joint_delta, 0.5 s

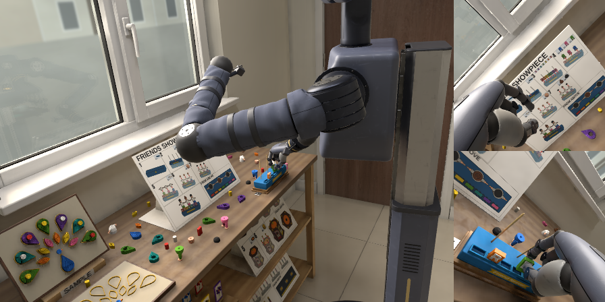R joints 11 68 -66 131 -16 -80 97, 366 -325 814, 17 -20 -96, 92 -32 23, 0, tips 18 54 118, 21 70 126, 6 36 72, -9 33 68, -20 34 62. L joints 74 13 -63 105 46 -96 54, 517 -50 1088, 0 0 -100, -93 38 0, 0, tips 16 -45 122, 21 -77 126, 5 -36 72, -9 -33 68, -19 -33 63. Torso joints 735. Base. Camera -26 992 1443, 39 -84 -36, -92 -38 -10

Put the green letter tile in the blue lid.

R493506495489482530504500t501507496i500491498m500500501r500500499l501501500 Lt500500500i500500500m500500500r500500499l501500500 B500500500
